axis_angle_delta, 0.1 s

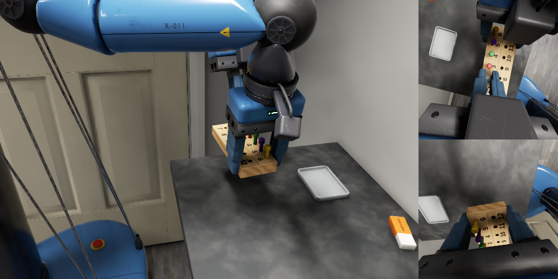R 444 -345 107, -2 17 -98, -99 -11 0, 60. L 454 -258 146, 5 -42 -91, -99 -11 0, 10. Camera 282 -778 418, 18 84 -52, 98 -20 0

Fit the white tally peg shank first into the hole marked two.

right position: 0.0 0.0 0.0; rotation: 0.81 -0.54 -0.23 0.1; gripper: 5.0
left position: 0.0 0.0 -0.2; rotation: -0.91 -0.35 -0.24 0.2; gripper: 0.9
